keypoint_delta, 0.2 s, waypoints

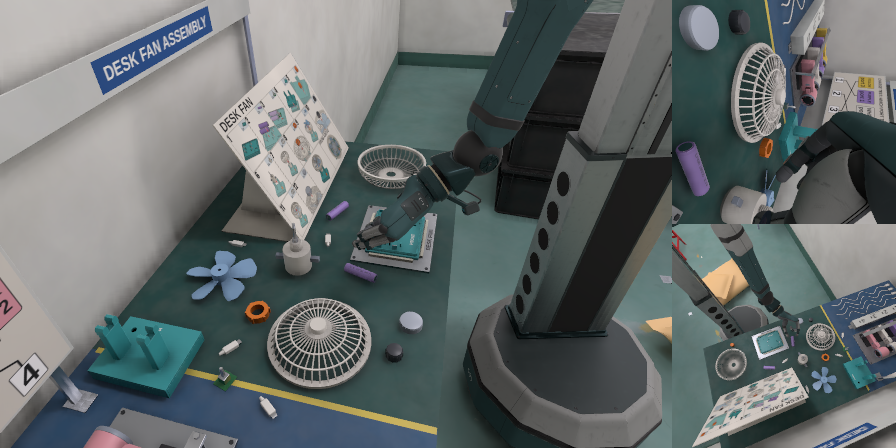R 35 501 584, -64 66 38, -51 0 -86, 19, tips 15 23 124, 15 71 126, 6 44 75. Base. Camera 608, -2 63 78, 100 4 0

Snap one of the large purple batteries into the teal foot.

R500519500502500504498500496t500500500i500500500m500500500 B500500500
